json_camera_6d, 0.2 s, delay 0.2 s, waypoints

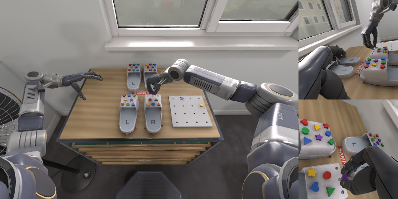R 20 -43 677, -1 61 79, -75 -53 39, 8, tips 14 33 125, 24 55 126, 7 58 126, -10 41 62, -21 39 57. L -298 -55 634, 65 53 55, -67 73 10, 96, tips 15 23 117, 21 -116 118, 4 -117 119, -12 -117 115, -28 -114 95. Base. Head 0 52. Camera 623, 0 -61 -79
{"right": {"position": [0.020, -0.043, 0.677], "rotation": [-0.660, 0.590, -0.466, -0.751, -0.529, 0.395], "gripper": 0.008, "thumb": [0.014, 0.033, 0.125], "index": [0.024, 0.055, 0.126], "middle": [0.007, 0.058, 0.126], "ring": [-0.010, 0.041, 0.062], "little": [-0.021, 0.039, 0.057]}, "left": {"position": [-0.298, -0.055, 0.634], "rotation": [0.353, 0.433, -0.829, -0.675, 0.732, 0.095], "gripper": 0.096, "thumb": [0.015, 0.023, 0.117], "index": [0.021, -0.116, 0.118], "middle": [0.004, -0.117, 0.119], "ring": [-0.012, -0.117, 0.115], "little": [-0.028, -0.114, 0.095]}, "base": [0.000, 0.000, 0.000], "head": [-0.003, 0.906]}

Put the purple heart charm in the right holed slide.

{"right": {"position": [0.021, -0.033, 0.689], "rotation": [-0.618, 0.617, -0.487, -0.786, -0.495, 0.370], "gripper": 0.000, "thumb": [0.014, 0.040, 0.123], "index": [0.024, 0.052, 0.125], "middle": [0.006, 0.055, 0.124], "ring": [-0.010, 0.040, 0.063], "little": [-0.021, 0.039, 0.058]}, "left": {"position": [-0.298, -0.055, 0.634], "rotation": [0.350, 0.429, -0.833, -0.677, 0.730, 0.092], "gripper": 0.096, "thumb": [0.015, 0.023, 0.117], "index": [0.021, -0.117, 0.117], "middle": [0.004, -0.117, 0.119], "ring": [-0.013, -0.117, 0.115], "little": [-0.028, -0.114, 0.095]}, "base": [0.000, 0.000, 0.000], "head": [-0.006, 0.907]}
